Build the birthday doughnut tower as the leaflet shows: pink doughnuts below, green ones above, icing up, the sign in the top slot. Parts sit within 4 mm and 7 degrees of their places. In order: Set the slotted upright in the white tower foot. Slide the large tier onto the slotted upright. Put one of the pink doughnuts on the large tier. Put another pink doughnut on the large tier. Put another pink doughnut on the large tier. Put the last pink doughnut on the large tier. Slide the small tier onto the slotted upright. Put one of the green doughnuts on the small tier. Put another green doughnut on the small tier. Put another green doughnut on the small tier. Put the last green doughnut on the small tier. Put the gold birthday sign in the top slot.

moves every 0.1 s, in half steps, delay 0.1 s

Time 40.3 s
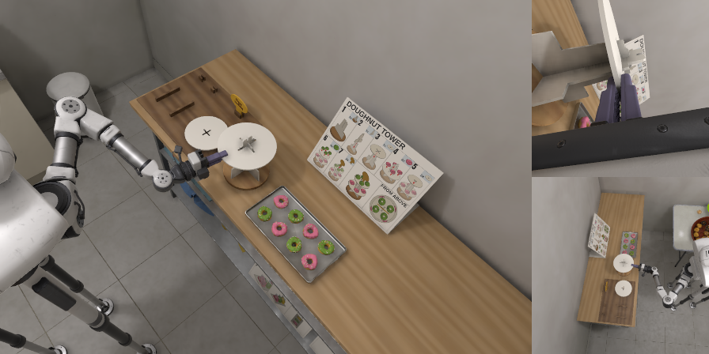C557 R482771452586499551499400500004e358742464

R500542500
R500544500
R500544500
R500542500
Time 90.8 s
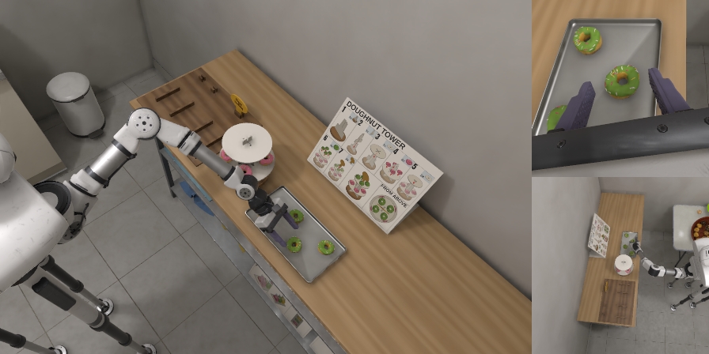C557 R541796385564564457445499416068e427720436

hold
R499500502500500500500
hold
R500500500
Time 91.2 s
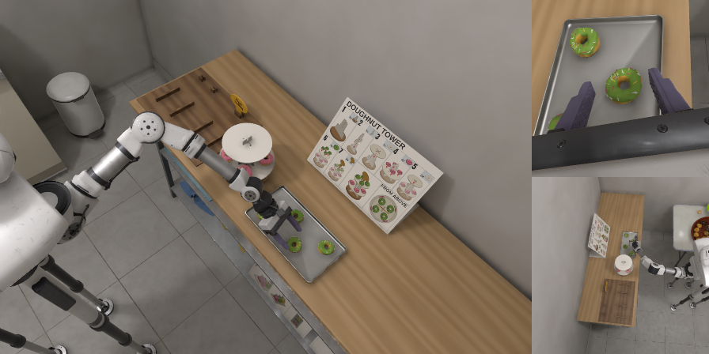C557 R541797385563566458444500417068e428720436

R503502500
R508508497
R512518492
R516532490
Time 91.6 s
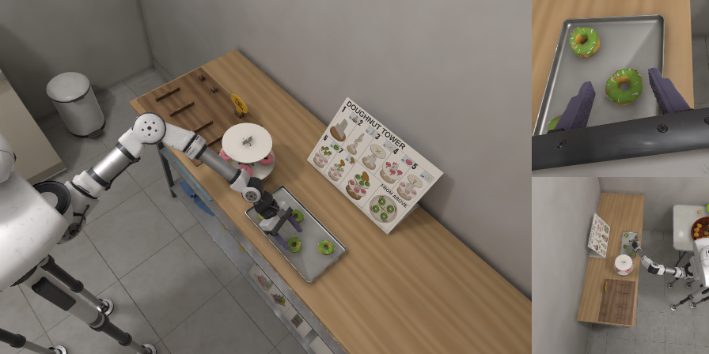C557 R543799384563566458444500417068e429722435

R515542492
R510538495
R504526498
hold
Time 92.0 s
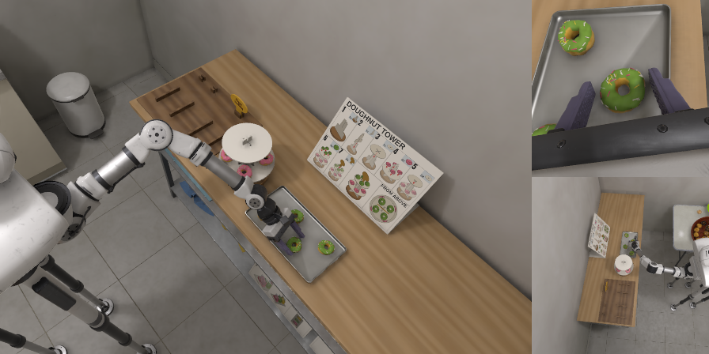C557 R545806383563566458444500417068e433727434

hold
R498500499500500500479
hold
R500502500
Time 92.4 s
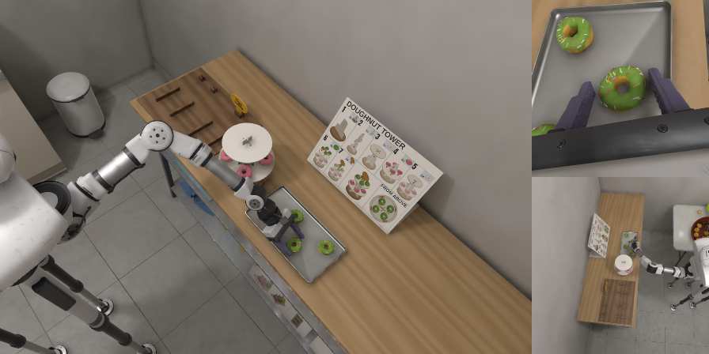C557 R545807383563565458444500417068e433727434

hold
hold
hold
R500500500500500500497
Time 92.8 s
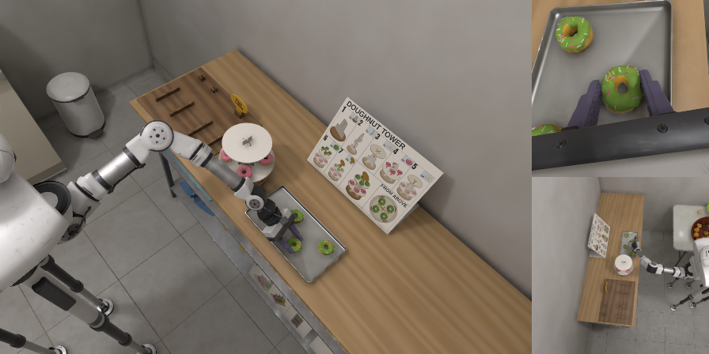C557 R545807383563565458444500417047e433728434

hold
hold
hold
R500482500
R497460503
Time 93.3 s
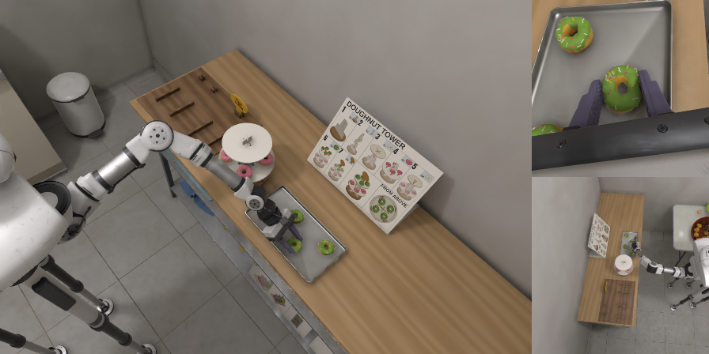C557 R545806383563565458444500417045e432727434

R491434519500500500503
R483420538
R474422557
R468430567
